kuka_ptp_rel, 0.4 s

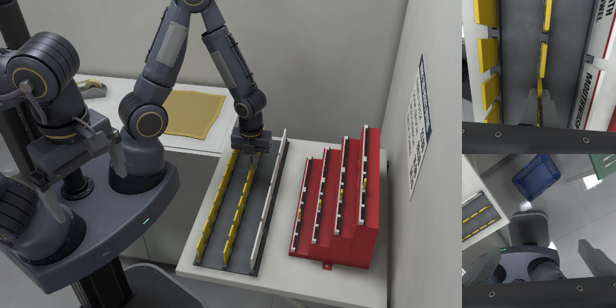R joints -19 11 16 70 -21 110 30, 378 -146 476, 0 0 -100, 0 -100 0, 110. L joints 65 17 25 128 -47 31 -67, 264 405 56, 0 0 -100, 91 42 0, 4. Torso joints 584. Base. Camera 886 -371 978, -50 56 -66, 77 63 -6

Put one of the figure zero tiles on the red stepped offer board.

R: PTP_REL {A1 -0.02, A2 0.06, A3 0.01, A4 -0.06, A5 -0.02, A6 0.02, A7 0.02}
L: PTP_REL {A1 -1.07, A2 -4.37, A3 5.41, A4 -6.86, A5 10.91, A6 10.64, A7 -6.58}
L: GRIP(0.0)
